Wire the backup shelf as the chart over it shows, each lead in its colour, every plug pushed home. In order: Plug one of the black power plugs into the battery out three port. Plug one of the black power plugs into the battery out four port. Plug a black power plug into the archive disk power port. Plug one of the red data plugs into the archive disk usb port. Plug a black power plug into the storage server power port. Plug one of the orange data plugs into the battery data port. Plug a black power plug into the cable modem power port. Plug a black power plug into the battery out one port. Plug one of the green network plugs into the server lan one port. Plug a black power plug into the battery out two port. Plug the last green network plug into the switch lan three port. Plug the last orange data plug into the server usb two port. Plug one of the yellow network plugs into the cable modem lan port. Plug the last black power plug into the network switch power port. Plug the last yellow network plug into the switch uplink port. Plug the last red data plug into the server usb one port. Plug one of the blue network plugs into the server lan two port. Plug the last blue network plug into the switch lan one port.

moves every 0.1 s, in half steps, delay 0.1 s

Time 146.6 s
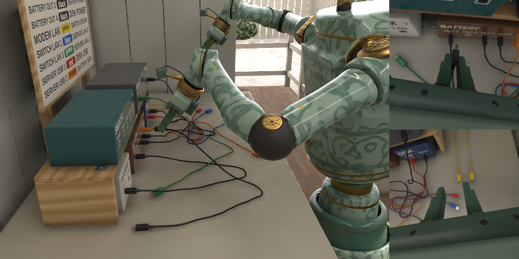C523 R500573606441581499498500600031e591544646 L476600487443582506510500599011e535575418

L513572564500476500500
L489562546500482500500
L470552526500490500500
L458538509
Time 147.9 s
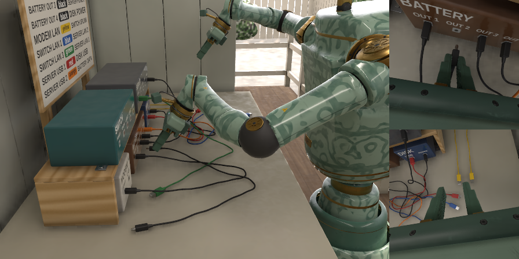C523 R500573606441581499498501600031e591544646 L465616494443582499499500600011e533581432

L478498494
L482498498
L482498498
L484498500
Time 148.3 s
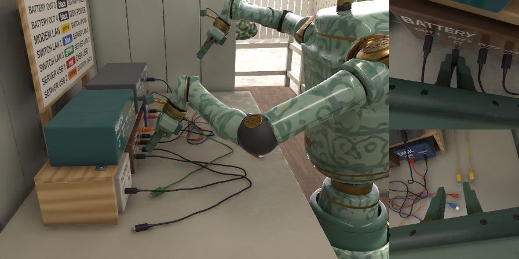C523 R500573606441581499498501600031e591544646 L461616494443582499499500600011e532580434

L486498498
L488500498
L490500498500498502500
hold
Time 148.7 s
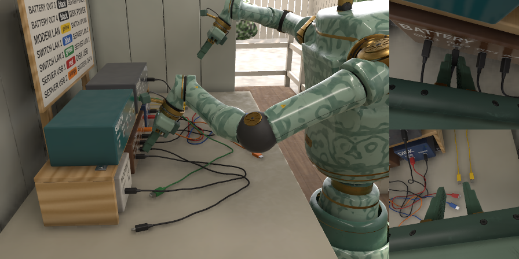C523 R500573606441581499498500600031e591544646 L460615494443582499498500600011e532579435

hold
L486500498
L480498498
L478498498
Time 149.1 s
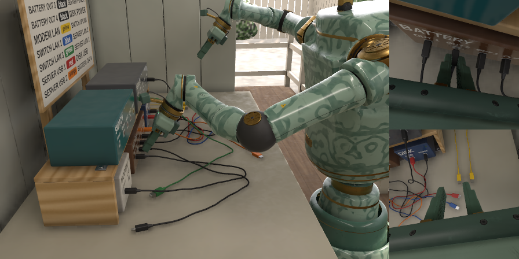C523 R500573606441581499498500600031e591544646 L459615494444583499498500600011e531579435

L480498498
hold
hold
hold
L492498498
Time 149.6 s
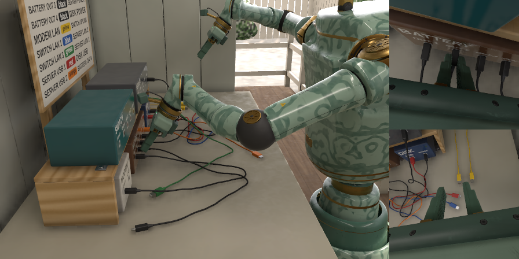C523 R500573606441581499498500600031e591544646 L458615494444583499498500600011e531579436

L500498498500500504512
L502498498
hold
hold
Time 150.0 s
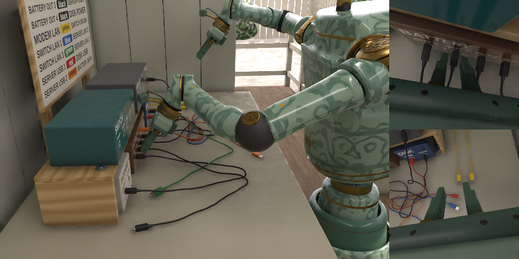C523 R500573606441581499498501600031e591544646 L458615494443582499498500600023e531579435

L504496500
L518482500
L538466501
L564456499500498502500
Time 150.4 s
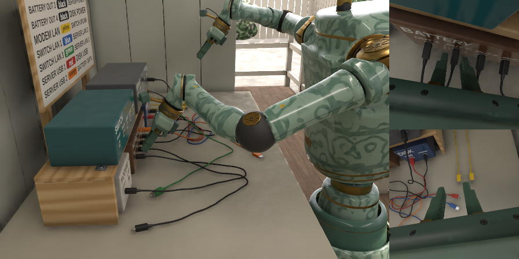C523 R500573606441581499498501600031e591544646 L462612494443582499498500600023e532579433

L580456493500496502503e507498466
L569466461500480502500e509494460
L543480423498464500500
L516494398498452500500
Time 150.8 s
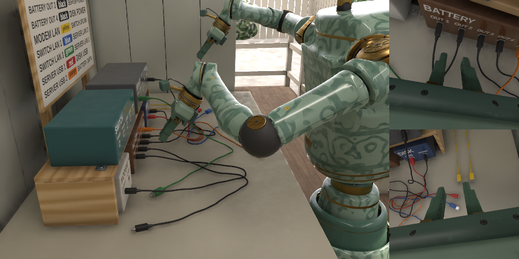C523 R500573606441581498498501600031e591544646 L475605488441581494489499599026e534579425

L496502388498446500503
L488506384500444500500
L488506384500444498500
L490508386498444498500
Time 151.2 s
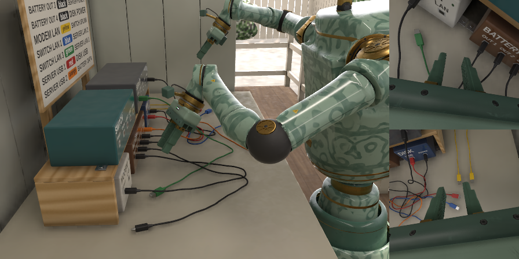C523 R500573606441581499498501600031e591544646 L474606465448581473453499588029e537578416

L490512396498450500500
L495524430498466500500
L501534468500484500503
L500526490
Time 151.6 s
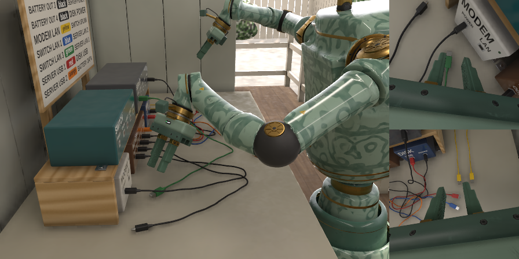C523 R500573606441581499498500600031e591544646 L472611447459581458429500570032e539578413

hold
hold
hold
hold
hold
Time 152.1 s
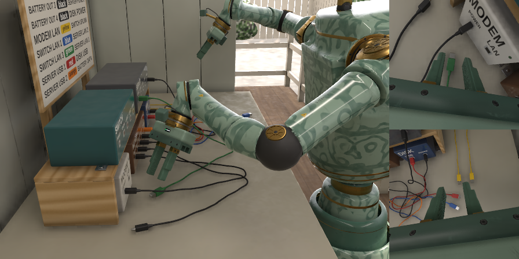C523 R500573606441581499498500600031e591544646 L472612447459581458428500570032e539578413

L508518506500496500500
L512538510500492498500
L510546510
L506540506502496498500
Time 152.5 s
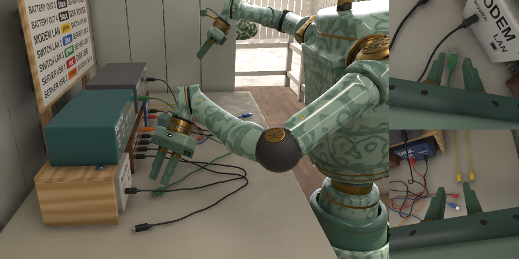C523 R500573606441581499498500600031e591544646 L473619448461581457426500567032e539581415

L506528502
L502516500500500500500
L502512500
L502510500
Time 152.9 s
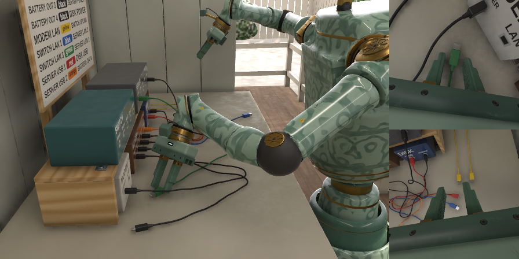C523 R500573606441581499498500600031e591544646 L474623448462582457425501567032e540583415

hold
hold
L500504500
L500504500500500500468
hold
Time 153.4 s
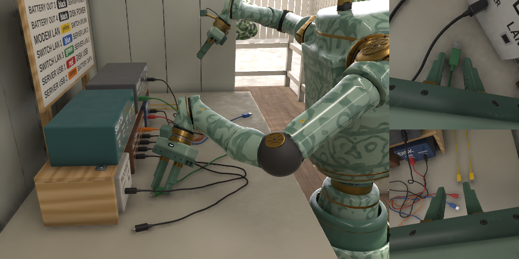C523 R500573606441581499498501600031e591544646 L474624449461582457425500567020e540584416

hold
L502504496
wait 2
L502476500
L502448504500502498500
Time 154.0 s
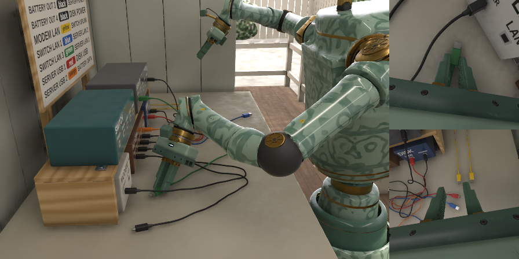C523 R500573606441581499498501600031e591544646 L474622449461582457426500567015e540583415

L498422524500512498500e480464500
L499414544500522500500
L501418568500536500500
L501428582500546498500
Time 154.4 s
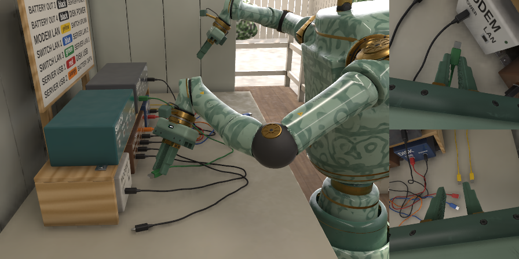C523 R500573606441581499498501600031e591544646 L474608455457582462434500575015e536576416

L501436590500550498500
L503436592502550500500
L505436592502550500500
L503436592502550500500
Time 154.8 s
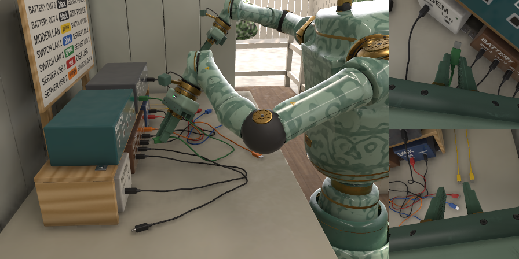C523 R500573606441581499498500600031e591544646 L474594474447582479465501594015e531571423

L495444586502546500500e483490546
L487456574500542500500
L473482546500526500500
L466502517
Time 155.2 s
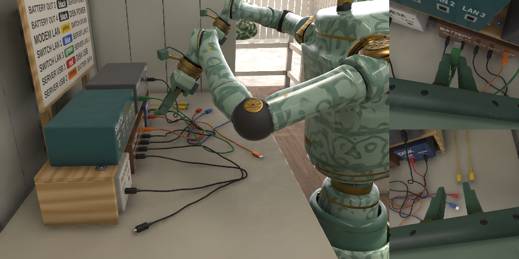C523 R500573606441581499498500600031e591544646 L473583491443582497496501600015e528569432

L476508500502502502500
hold
L500500496
hold
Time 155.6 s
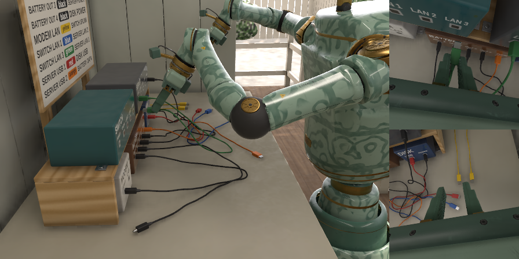C523 R500573606441581499498500600031e591544646 L469584492443582499499500600015e528570433

L498500498
L490500492
L482500486
L478500488
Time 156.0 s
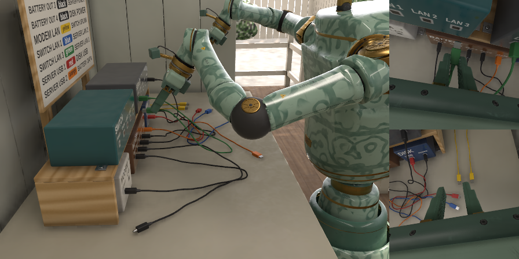C523 R500573606441581499498501600031e591544646 L467585491443582499498500600015e529570432

L480498494
L484498498
L486498500
L486498500
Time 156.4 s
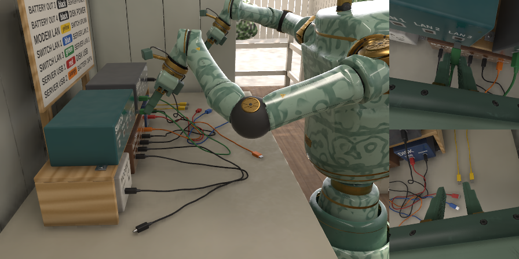C523 R500573606441581499498501600031e591544646 L463585490443582499498500600015e528570433

L486498498
hold
hold
L498500500
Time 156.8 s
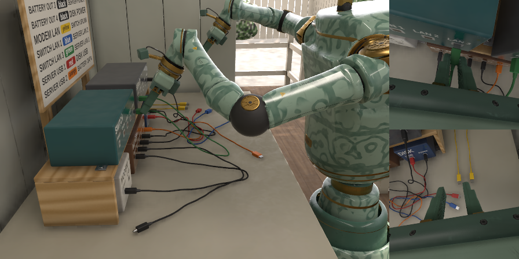C523 R500573606441581499498501600031e591544646 L461584490443582499498500600015e528569434

hold
L496500500
L488500500
L478502498
L476502498
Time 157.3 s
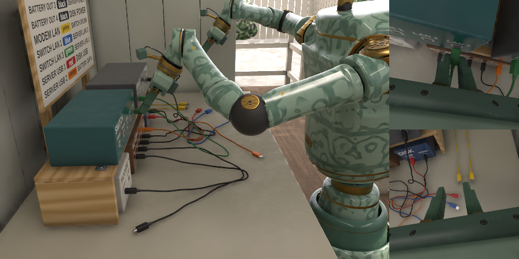C523 R500573605441581499498500600031e591544646 L460584489444583499498500600015e528569435

L480502500
hold
hold
L484502498
hold
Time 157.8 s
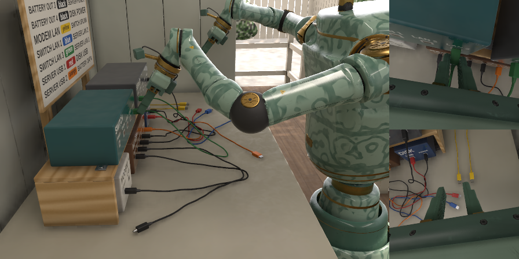C523 R501572605441581499498500600031e591544646 L459584490444583499498501600015e527568436

R496504496500498500500
R502510476500486500500 L492500500
R513518450500472498500 L498500500500500504512
R523526422502458498500 L500500500
R534532401502448500500 L502498500
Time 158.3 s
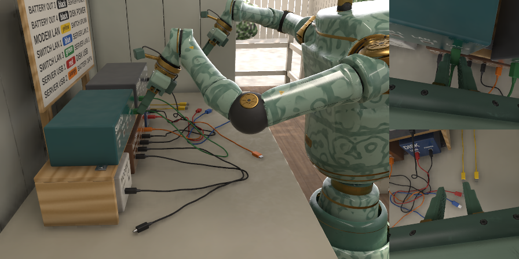C523 R503576596443581488480500598031e591545646 L459584490443582498498501600027e527569435

R540532391500442500500 L520482500
R542534389500438500500 L540466499
R542534389500438498500 L564462491
R544534391500438498500e454472489 L582468475500502502500e502494478
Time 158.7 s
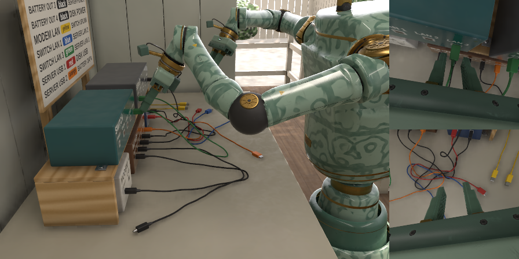C523 R510582576451581469446499584031e586542645 L464580489443582499498500600027e528567432

R544534391500438500500e442466483 L575480443500502502500e519498424
R546534391498438500500 L555490415502500502500e530494402
R546534391500440498500 L542494397e540494399
R544534393500440498500 L538494395e547500407
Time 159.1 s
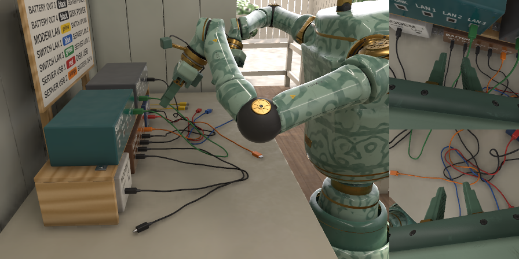C523 R518590553469581451415500553031e571535640 L478576476441581500499500600027e534568414

R546534395500440500500 L538494395e555500409
R546532397498438500500 L538494395e561500413
R546532397498438500500 L540494393e569500417
R544534399500440500500 L538494393498500498503e575500421
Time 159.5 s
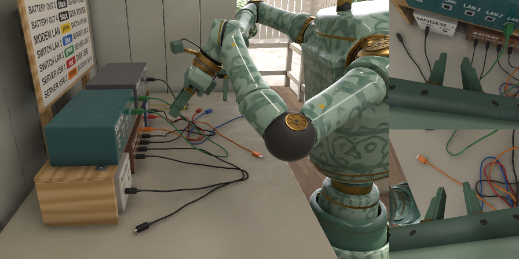C523 R528598528497582442400500506031e550532626 L487575452441581500499500600027e547568396

R546534399500440500500 L538494393
R546534399500440500500 L538494395
R542534403498442502500 L538494395500500500500
R539538411498446502500 L538494395e601484442
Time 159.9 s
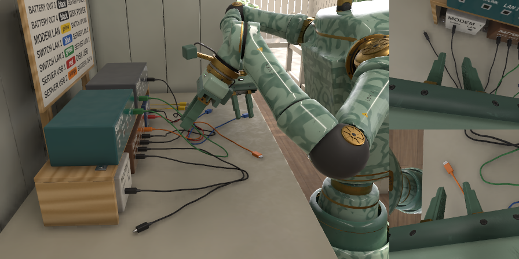C523 R537605507521582447407500463031e532537605 L494574430441581500499500600030e565566380

R527542438500462500500 L538494397e607474448
R512542470500482500500 L536494401e609454454
R504528492 L529492420e595440466
L521492446e572438477
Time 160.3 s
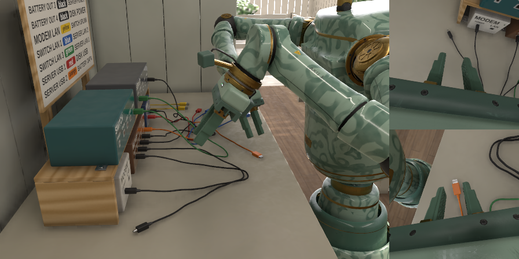C523 R541613499531582452415501447031e526544594 L501574411442581500499500600030e587558371

L510494472e540458489
hold
hold
hold
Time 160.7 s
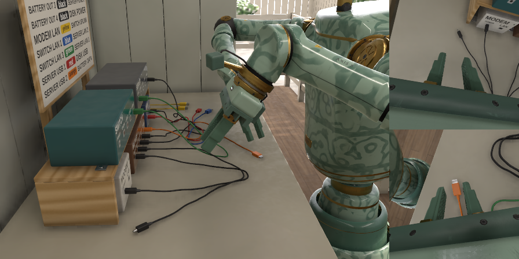C523 R541614499530582451415500448031e526544594 L502573406442581500499500600030e592552369

hold
hold
R500500500500498500500 L502500500
hold
hold
